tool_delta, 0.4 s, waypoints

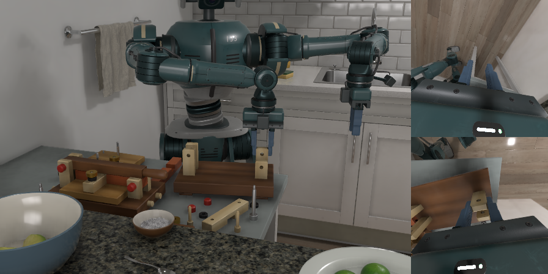R 158 442 1217, 0 100 0, 99 0 -13, 33. L 410 375 1204, 0 100 0, -14 0 -99, 29. Base. Camera 543, 0 31 95, 100 1 0

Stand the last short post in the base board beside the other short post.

R500500507500500501467 L500500500501500500500 B500500500
